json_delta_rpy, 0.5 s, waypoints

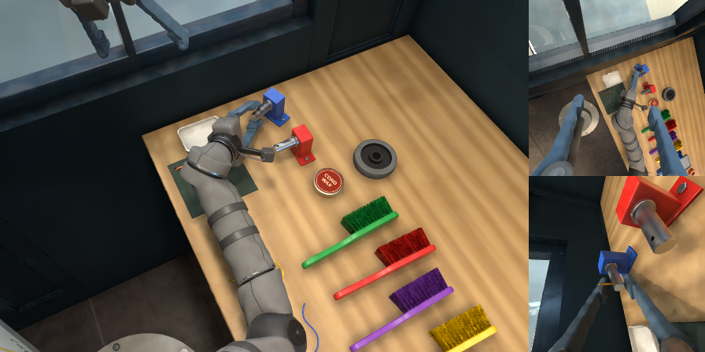R 718 4 52, 91 15 -40, -32 -37 -87, 29. L 539 101 358, 30 -7 -95, 46 -86 21, 124. Camera 189 -341 851, 43 25 -86, 54 -84 2

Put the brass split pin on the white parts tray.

{"right": {"position": {"x": -0.3, "y": -14.8, "z": 5.0}, "rotation": {"roll": -20.9, "pitch": 4.4, "yaw": 9.0}}, "left": {"position": {"x": 0.0, "y": -0.5, "z": 0.0}}}
